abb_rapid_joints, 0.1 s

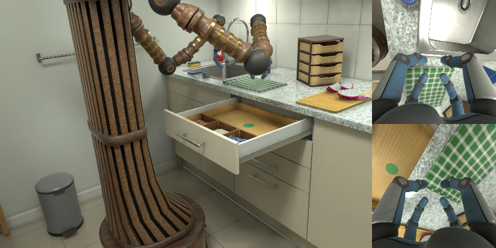R joints 42 51 -74 105 52 -102 59, 688 -136 1008, 13 11 -99, 98 -16 11, 54, tips 0 -37 179, 37 0 179, 0 37 179, -37 0 179. L joints 10 30 -19 101 5 -115 -115, 750 213 1015, 24 5 -97, 55 81 19, 54, tips 0 37 179, 37 0 179, 0 -37 179, -37 0 179. Torso joints 455. Base. Camera -561 -1427 1413, 47 81 -35, 84 -53 -8
T_ROB_R: MoveAbsJ [41.9,50.9,-74.2,105.2,51.8,-101.9,58.7], vmax, fine, tool0;
T_ROB_R: g_MoveTo 54.0;
T_ROB_R: Set_thumb [0.0,-36.8,179.0];
T_ROB_R: Set_index [36.6,0.0,179.1];
T_ROB_R: Set_middle [0.1,36.7,178.8];
T_ROB_R: Set_ring [-36.8,-0.1,179.2];
T_ROB_L: MoveAbsJ [10.0,30.0,-18.8,100.6,4.8,-115.3,-115.2], vmax, fine, tool0;
T_ROB_L: g_MoveTo 54.1;
T_ROB_L: Set_thumb [0.0,37.0,178.9];
T_ROB_L: Set_index [36.6,-0.3,178.8];
T_ROB_L: Set_middle [0.4,-36.6,178.6];
T_ROB_L: Set_ring [-36.6,-0.1,178.7];
Set_torso [454.9];
Set_base [0.0,0.0,0.0];

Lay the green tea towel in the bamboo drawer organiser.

T_ROB_R: MoveAbsJ [39.1,52.2,-72.9,101.4,50.9,-101.2,63.2], vmax, fine, tool0;
T_ROB_R: g_MoveTo 53.8;
T_ROB_R: Set_index [36.5,0.0,179.2];
T_ROB_R: Set_middle [0.1,36.6,178.8];
T_ROB_R: Set_ring [-36.6,-0.2,179.2];
T_ROB_L: MoveAbsJ [8.7,32.4,-18.5,95.9,6.5,-114.7,-115.2], vmax, fine, tool0;
T_ROB_L: g_MoveTo 54.4;
T_ROB_L: Set_thumb [0.0,37.1,178.9];
T_ROB_L: Set_index [36.4,-0.3,178.9];
T_ROB_L: Set_middle [0.4,-36.5,178.7];
T_ROB_L: Set_ring [-36.5,-0.1,178.7];
Set_torso [456.3];
